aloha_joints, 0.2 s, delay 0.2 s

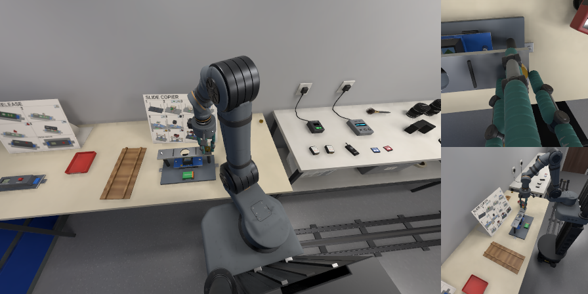R joints -16 -2 8 130 -14 49 -27, 458 115 150, 1 -1 -100, 52 -85 1, 39. Torso joints 796. Base. Head -13 54. Camera 12 152 761, 58 -14 -80, -23 -97 0
[-0.273, -0.027, 0.132, 2.268, -0.243, 0.859, -0.463, 0.30, 0.796, 0.000, 0.000, 0.000, -0.233, 0.935]

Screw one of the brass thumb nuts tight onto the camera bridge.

[-0.170, -0.186, 0.137, 2.262, -0.235, 0.860, -1.031, 0.18, 0.796, 0.000, 0.000, 0.000, -0.233, 0.935]
